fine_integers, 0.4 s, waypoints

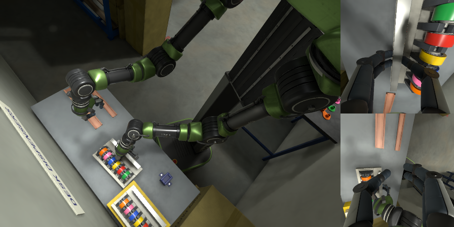R 641 -86 1116, -27 -25 -93, -72 -59 37, 27, tips 0 -23 146, 12 21 146, -12 22 147. L 560 97 913, -1 -1 -100, 87 49 -1, 12, tips 0 15 143, 12 -15 146, -12 -15 145. Base. Camera 577 347 1916, -29 -36 -89, -93 33 17
64074,-8566,111557,25139,-11885,-2022,2734,0,-2292,14553,1152,2120,14616,-1151,2184,14678,55957,9696,91343,-15919,-27072,161,1215,0,1457,14272,1151,-1453,14565,-1152,-1482,14532,0,0,0

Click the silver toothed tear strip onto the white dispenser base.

64030,-8576,111570,25139,-11891,-1998,2749,0,-2322,14569,1151,2073,14606,-1152,2177,14703,55857,9647,92822,-15930,-27099,108,1558,0,1733,14317,1151,-1683,14606,-1151,-1706,14562,0,0,0
